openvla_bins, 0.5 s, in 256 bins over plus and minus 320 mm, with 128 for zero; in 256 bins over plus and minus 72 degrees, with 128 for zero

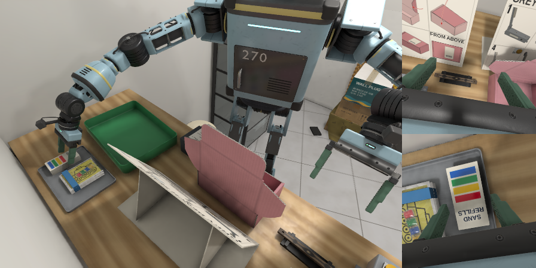R -515 80 902, -29 87 39, -73 -47 50, 74. L 306 121 517, -51 86 10, -70 -48 53, 110. Base. Camera 704, 0 -74 -67

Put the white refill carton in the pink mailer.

128 130 131 128 128 128 111 128 128 128 128 128 128 255 128 128 128
